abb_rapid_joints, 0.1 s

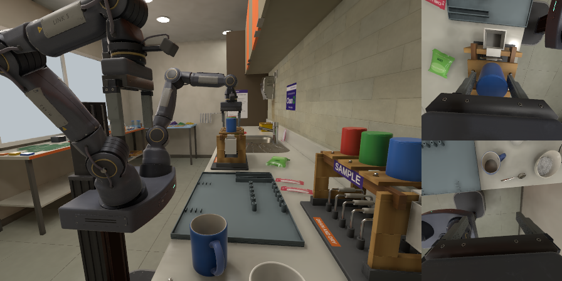R joints -18 -19 -21 96 -27 100 -8, 260 -384 304, 0 0 -100, 0 -100 0, 110. L joints 15 12 18 86 -24 84 -84, 435 301 232, -1 0 -100, -100 0 1, 70. Torso joints 533. Base. Camera 469 -768 341, -14 97 -18, 99 13 -3
T_ROB_R: MoveAbsJ [-17.9,-19.1,-21.2,95.7,-27.3,100.2,-7.7], vmax, fine, tool0;
T_ROB_R: g_MoveTo 110.0;
T_ROB_L: MoveAbsJ [15.2,11.8,18.4,86.4,-23.8,84.4,-84.4], vmax, fine, tool0;
T_ROB_L: g_MoveTo 69.8;
Set_torso [533.2];
Set_base [0.0,0.0,0.0];

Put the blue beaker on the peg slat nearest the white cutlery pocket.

T_ROB_L: MoveAbsJ [14.0,11.3,18.9,81.9,-23.5,89.6,-84.8], vmax, fine, tool0;
T_ROB_L: g_MoveTo 109.8;
Set_base [0.0,0.1,0.0];
